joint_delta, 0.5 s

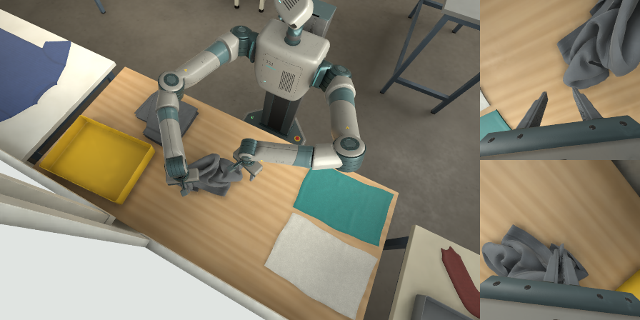R joints 99 17 -104 61 103 -84 5, 761 -133 884, 0 0 -100, 60 -80 0, 7. L joints 108 23 -108 103 104 -76 59, 580 69 903, 0 0 -100, -27 -96 0, 64. Torso joints 605. Base. Camera 939 215 1986, -34 -17 -92, -48 88 1

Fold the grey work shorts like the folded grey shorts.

R491521496502491509537498 L493459483410519506670500 T501 B500500500
